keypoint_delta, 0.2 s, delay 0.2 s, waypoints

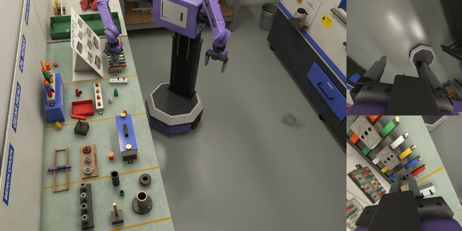R -300 1272 1514, 0 100 0, 98 0 -21, 24. L 299 1105 1302, 0 100 0, -85 0 52, 94. Base. Camera 1351, 4 76 64, 100 -6 0

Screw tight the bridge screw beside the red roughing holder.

R500502500502500475498500526 L500500500 B500500500
